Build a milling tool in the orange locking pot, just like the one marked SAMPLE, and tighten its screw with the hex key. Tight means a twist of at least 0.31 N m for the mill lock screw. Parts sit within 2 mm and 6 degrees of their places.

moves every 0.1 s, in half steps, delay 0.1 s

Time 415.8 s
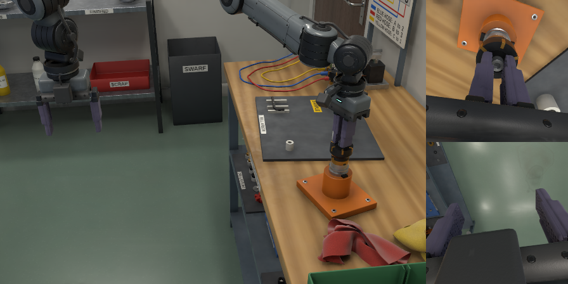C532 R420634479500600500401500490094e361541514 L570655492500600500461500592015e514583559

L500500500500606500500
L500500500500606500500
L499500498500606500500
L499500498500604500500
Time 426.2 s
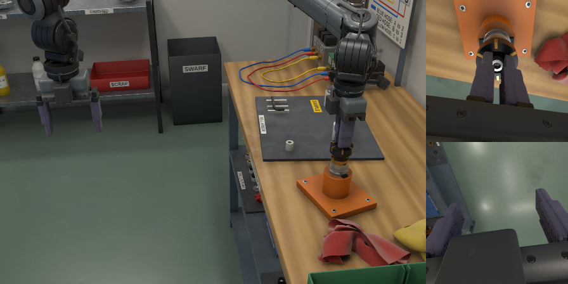C532 R420634479500600500401500490094e360541514 L570655492500600500505500400013e535570561

L500502500500608500500
L500502500500608500500
L500502500500608500500
L500502500500608500500
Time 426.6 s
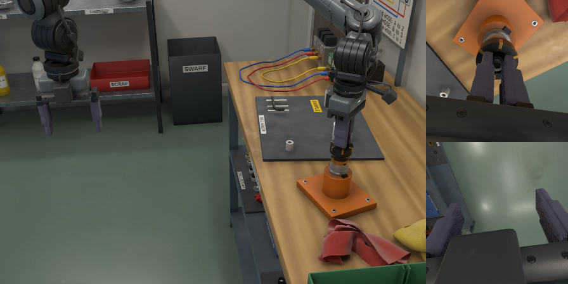C532 R419634479500600500401500490094e360541514 L570655492500600500430500428013e537565559

L500502500500608500500
L500502500500608500500e500490492
L501500502500604500500
L501500502500578500500
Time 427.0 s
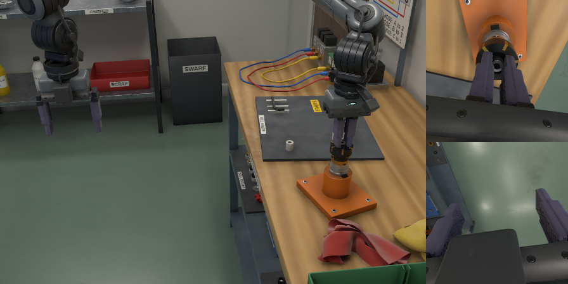C532 R419634479500600500401500490094e360541514 L570655492500600500400500501015e537561556

L501500502500548500511
L500500500500522500500
hold
hold
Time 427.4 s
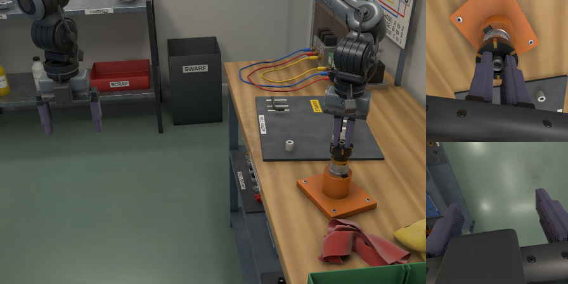C532 R419634479500600500401500490094e360541514 L570655492499600500408500540015e537560555

hold
hold
hold
hold
L498484507499500498503
